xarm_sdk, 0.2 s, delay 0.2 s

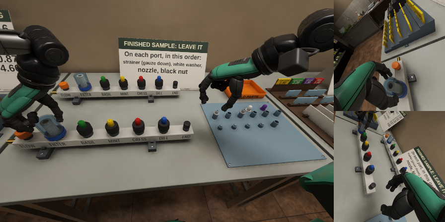R 370 -260 175, 0 0 -100, 82 57 0, 42, tips 15 18 124, 24 75 125, 6 75 125, -10 40 66, -21 39 59. L 483 207 115, 0 -1 -100, 13 -99 1, 52, tips 15 -13 124, 24 -80 125, 6 -80 125, -10 -40 66, -21 -39 59. Base. Head -19 36. Camera 150 -29 407, 67 -26 -69, -32 -95 5
right.set_servo_cartesian([370.5, -260.4, 174.8, 180.0, -0.1, 124.8])
right.set_gripper_position(374)
right.move_thumb(14.9, 18.0, 124.4)
right.move_index(23.6, 75.1, 125.3)
right.move_middle(6.3, 75.3, 125.2)
right.move_ring(-9.7, 40.1, 66.2)
right.move_little(-21.4, 38.9, 59.4)
left.set_servo_cartesian([483.3, 206.7, 114.8, 179.5, -0.1, 7.6])
left.set_gripper_position(459)
left.move_thumb(15.0, -13.2, 124.3)
left.move_index(23.7, -79.8, 125.3)
left.move_middle(6.1, -80.3, 125.1)
left.move_ring(-10.0, -40.4, 65.9)
left.move_little(-21.1, -39.1, 59.3)
base.move(0.0, 0.0, 0.0)
head.move(-18.9, 35.5)

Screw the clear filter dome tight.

right.set_servo_cartesian([370.6, -260.4, 175.0, 180.0, -0.1, 124.8])
right.set_gripper_position(377)
right.move_thumb(15.2, 17.8, 124.3)
right.move_index(23.8, 74.6, 125.2)
right.move_middle(6.4, 75.2, 125.3)
right.move_ring(-9.7, 40.1, 65.7)
right.move_little(-21.2, 38.9, 59.5)
left.set_servo_cartesian([483.6, 206.2, 114.2, 179.5, 0.0, 2.9])
left.set_gripper_position(337)
left.move_thumb(16.1, -26.8, 122.4)
left.move_index(22.7, -73.6, 124.4)
left.move_middle(6.1, -74.0, 124.1)
left.move_ring(-9.9, -40.3, 65.0)
left.move_little(-21.4, -39.5, 59.0)
